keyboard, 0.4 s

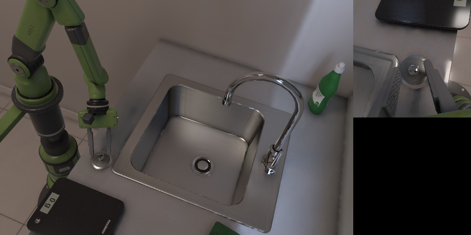R -160 889 534, 7 76 -65, -99 0 -10, 40. Camera 1827, 7 79 61, 100 -8 0

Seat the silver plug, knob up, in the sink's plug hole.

> d1 f17 s9
